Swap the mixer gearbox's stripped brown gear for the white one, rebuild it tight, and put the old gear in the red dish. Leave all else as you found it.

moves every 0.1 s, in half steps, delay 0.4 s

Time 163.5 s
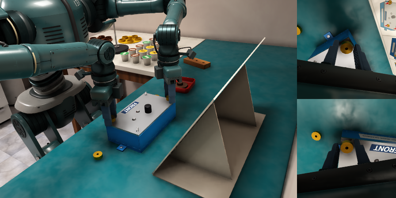C530 R466603408500600500511500599034e418533352 L513603435500600500532500405034e525537509

R500500500500488500500 L500500500500488500500
R500500500500536500500 L500500500500536500500
R500500500498576501500 L500500500501576502500
R500500500498600501500 L500500500501600502500
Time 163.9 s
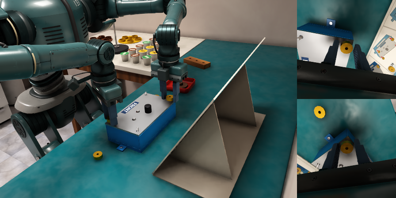C530 R466603408500600500443500582034e418533352 L513603435500600500585500447033e525537508

R499500498499610502500 L500500500500610500500
R499500498501612502500e498498501 L500500500500612500500e502496499
R501500498498614501500 L500500500500614500500
R501500498498614501500 L500500500500614500500
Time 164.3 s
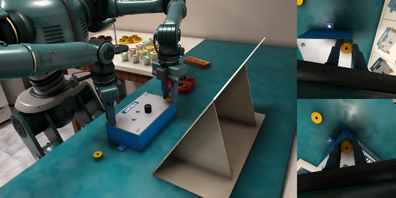C530 R466603408500600500473500596026e418533352 L513603435500600500563500423026e525537508

R501500498498612501500 L500502500500612500500
R499500498498612501500 L500502500500612500500
R499500498499612502500e500498500 L500502500500612500500e500494500
R499500498499612502500 L500502500500612500500
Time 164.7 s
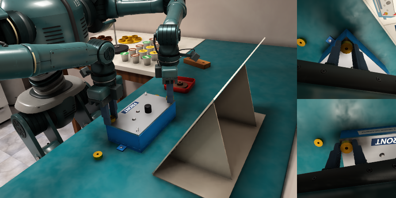C530 R466603408500600500553500585026e418533352 L513603435500600500485500401026e524537508

R499500498499614502500 L500502500500612500500
R499500498499614502500 L500502500500612500500
R499500498499612502500e500498500 L500502500500614500500
R499500498499612502500 L500502500500614500500
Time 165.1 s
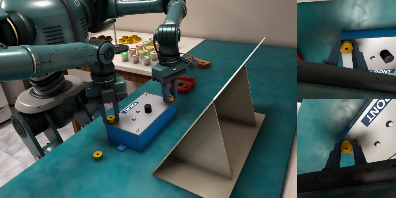C530 R466603408500600501598500518026e418534352 L513603435500600500417500444025e524537508

R499500498499612502500 L500502500500612500500e500496500
R499500498499614502500 L500502500500612500500
R499500498499614502500 L500502500500612500500
R499500498499612502500 L500502500501612502500
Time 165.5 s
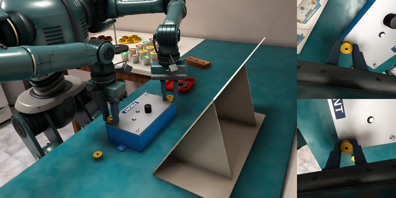C530 R466603408501600501579500439026e418534351 L513603435500600500403500524026e524537508

R499500498499612502500e502498501 L500502500500612500500
R499500498499612502500 L500502500500614500500
R498500499499612502500 L500502500500614500500
R499500498498612501500 L500502500500612500500
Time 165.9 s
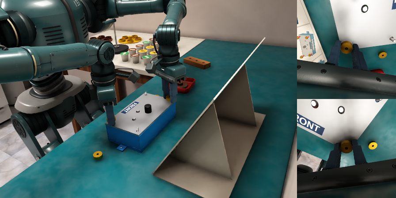C530 R466603408500600500508500400026e418535352 L513603435500600500452500588026e524537508

R499500498499614502500e500498500 L500502500500612500500
R499500498499614502500 L500502500500612500500
R499500498499612502500 L500502500500612500500
R500500500499608502500 L500502500500610500500
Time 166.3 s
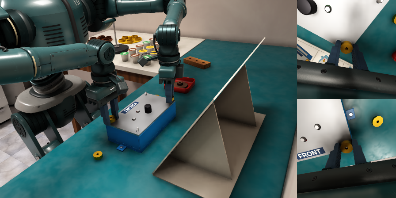C530 R466603408500600500432500427026e418535351 L513603435500600500533500594025e524537508

R500500500499590502500 L500502500500590500500
R500500500499564502500 L500502500500564500500
R500500500498534501500 L500502500500536500500
R500500500500512500500
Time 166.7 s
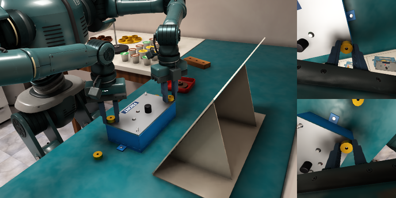C530 R466603408500600501400500501026e418536351 L513604435500600500592500540025e525537508

hold
hold
R500500500500478500510e501492502 L500502500500476500510e502494499
R500500500500450500508 L500502500500448500508
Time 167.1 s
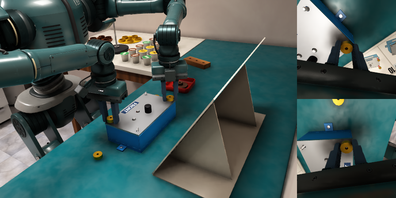C530 R466603408500600500408500540026e418537351 L513604435500600500600500500025e525537508

R500500500500420500500 L500500500500420500500
R500500500502400499500 L500496500500400500500
R500500500502390499500e500496500 L500498500500390500500
R500500500501388498500 L500500500500388500500
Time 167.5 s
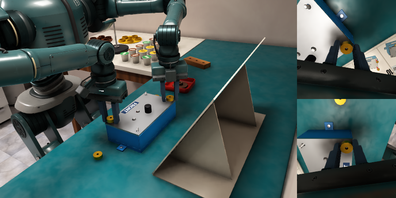C530 R466603408500600500404500530032e418536351 L513604436500600500599500511035e525537508

R500500500501388498500 L500500500500388500500
R500500500499388498500e502494501 L500500500500388500500e499496496
R500500500499388498500 L502500499500386500500
R500500500502388499500 L502500499500386500500
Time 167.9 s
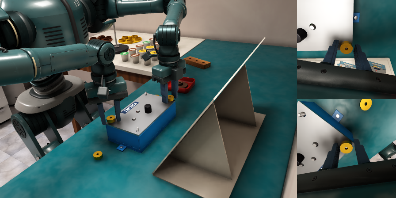C530 R466603408500600500409500458034e418536351 L513604435500600500566500575035e525537508

R500500500502388499500 L500500500500388500500
R502500499502388499500e500492500 L500500500500388500500
R500500500500388500500 L500500500500388500500e499494498
R500500500499388498500 L500500500500388500500
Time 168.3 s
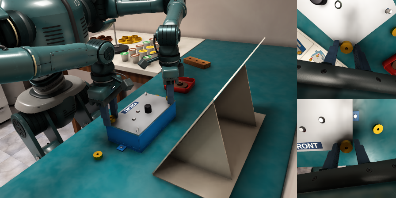C530 R466603408500600500470500405034e418535352 L513604435500600500488500599033e524537508

R500498500501388498500 L500500500500388500500
R498500501502388499500 L498502501500388500500
R500500500502388499500 L500500500500388500500
R500500500502388499500 L500500500500388500500
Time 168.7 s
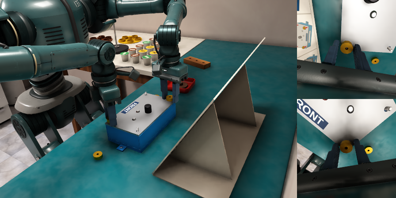C530 R466603408500600500550500414034e418534352 L513603435500600500419500558033e524537508

R499500498502388499500e503492503 L500500500500386500500
R500500500500386500500 L500500500500386500500
R500500500501386498500 L500500500500388500500
R500500500501388498500 L500500500502388499500
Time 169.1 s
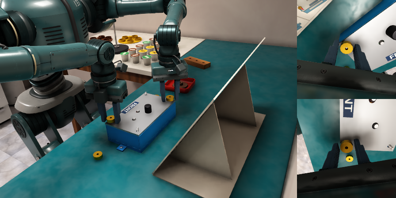C530 R466603408500600500598500479034e418534352 L513604435500600500402500479033e524537508

R500500500502388499500e497502497 L500500500502388499500e499496498
R500500500500388500500 L500500500500388500500
R500500500499388498500e500492500 L500500500500388500500
R500500500501388498500 L500500500500388500500
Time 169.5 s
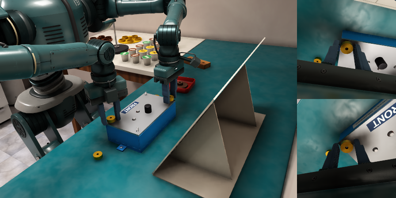C530 R466603407500600500581500559034e418533352 L513604436500600500450500414033e525537509

R500498500502388499500e498496499 L500500500500388500500e499496498
R500500500500392500500 L500500500500392500500
R500500500500410500500 L500500500500410500500
R500500500500438500487 L500500500500438500488
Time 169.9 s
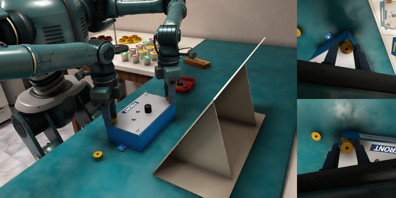C530 R466603407500600500511500599034e418533352 L513604436500600500530500405033e525537508

R500500500500488500500 L500500500500488500500
R500500500500536500500 L500500500500536500500
R502500499500576500500e500494500 L500500500500576500500
R502500499498600501500 L500500500500600500500
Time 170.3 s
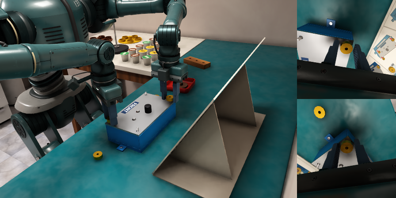C530 R466603407500600500440500580032e418533352 L513604435500600500587500451027e525537509

R502500499498612501500 L500500500500610500500
R502500499498614501500 L500500500500612500500
R501500498498612501500 L500500500500614500500
R501500498498612501500e500498500 L500500500500614500500
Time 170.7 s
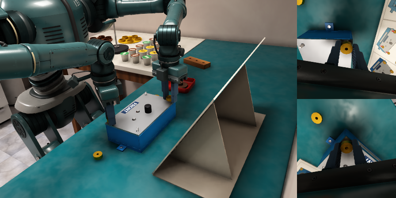C530 R466603408500600500473500596026e418533352 L513604435500600500563500423026e525537509

R501500498498614501500 L500500500500612500500
R501500498498614501500 L500500500500612500500
R501500498498614501500 L500500500500612500500e499496498
R499500498499612502500 L500500500500612500500
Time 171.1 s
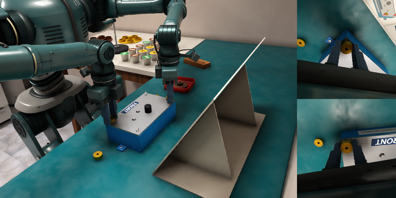C530 R466603408500600500553500585026e418533352 L513604435500600500485500401026e525538508

R499500498499612502500e500496500 L501500502500612500500
R499500498499614502500 L501500502500612500500
R499500498499614502500 L501500502500612500500
R499500496499612502500 L501500502500614500500e499496498
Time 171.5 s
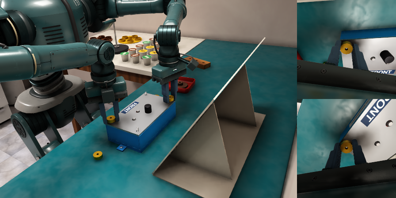C530 R466603408500600500599500517026e418534352 L513604435500600500417500444026e524537508

R499500496499612502500 L501500502500614500500
R499500498499612502500 L501500502500612500500
R499500498499612504500e502500501 L501500502500612500500
R498500499499614504500 L501500502500612500500
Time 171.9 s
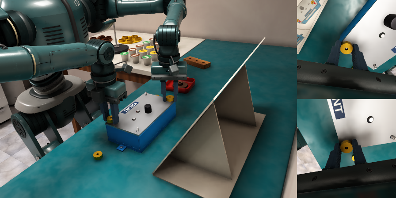C530 R466603408501600501579500439026e418534352 L513604435500600500403500523026e524538508

R498500499499614502500 L500500500500612500500
R498500499499612502500e500498500 L500500500500612500500
R498500499499612502500 L500500500500612500500
R498500499499612502500 L502500499500612500500
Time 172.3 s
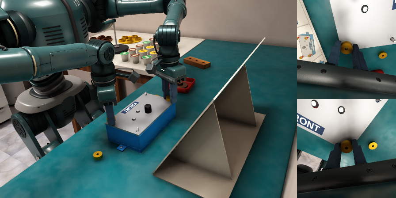C530 R466603408500600500508500400026e418535351 L513604435500600500452500588026e525537508

R499500498499612502500 L502500499500614500500
R499500498499612502500 L500500500500614500500e499496498
R500500500499614502500 L500500500500612500500
R500500500499610502500e502498501 L500500500500608500500
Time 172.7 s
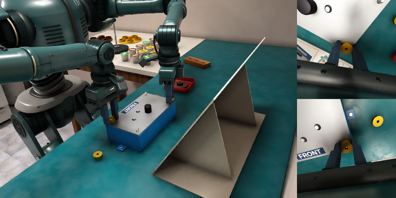C530 R466603408501600501431501427026e418535351 L513604435500600500532500595026e524537508

R500500500499590502500 L500500500500590500500
R500500500499564502500 L500500500500566500500e499492498
R500500500499534502500 L500500500500536500500
R500500500501512502500
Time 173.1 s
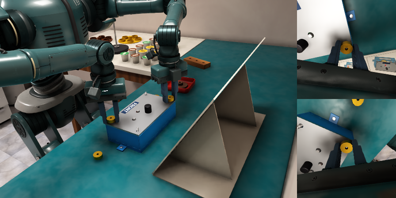C530 R466603408501600501400501502026e417536351 L513604435500600500592500540026e524537508

hold
hold
R500500500500476500510 L500500500500476500510
R500500500500450500508 L500500500500450500508
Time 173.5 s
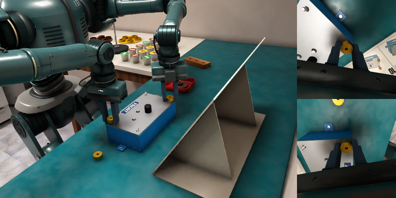C530 R466603408500600500408500540026e418536351 L513604435500600500600500500026e524536508

R500500500500422500500 L500500500500422500500
R500500500502400499500e503494503 L500500500500400500500
R500500500502390499500 L500500500500390500500
R500500500502388499500 L500500500500388500500
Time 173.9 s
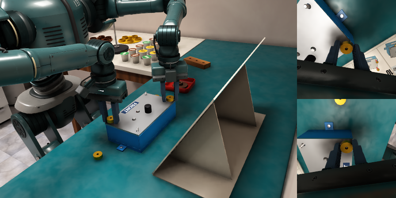C530 R466603408501600500404501530031e418536351 L513604435500600500599500512034e524536508

R500500500500388500500 L500500500500386500500
R500500500499386498500 L502500499500386500500
R500500500501386498500e498492499 L500500500500388500500
R500500500502388499500 L500500500500388500500e499498498
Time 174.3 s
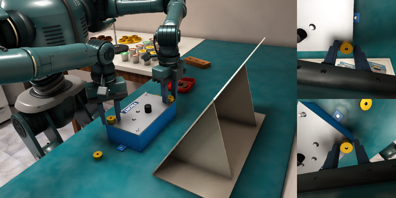C530 R466603408500600500409500458034e418535351 L513604435500600500566500575034e524537508

R500500500502388499500 L500500500500388500500
R500500500502388499500 L500500500500388500500
R499500498501388498500 L500500500500388500500
R500500500501388498500 L500500500500388500500
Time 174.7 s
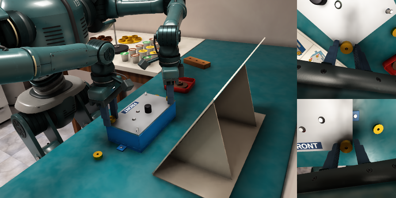C530 R466603408500600500470500405034e418535351 L513604435500600500489500599034e524538508

R498500501500388500500e502494501 L500500500500388500500e499496498
R500500500500388500500 L500500500500388500500
R500500500502388499500 L500500500502388499500
R500500500502386499500e500496500 L500500500500386500500
